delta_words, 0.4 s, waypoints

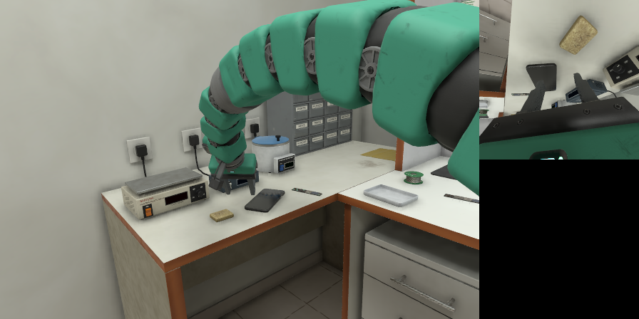R -18 313 816, 12 84 52, -97 0 22, 57. Camera 380, -2 27 96, 100 6 0

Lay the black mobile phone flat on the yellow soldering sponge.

R right 62 down 21 away 62 cw 11 open 38
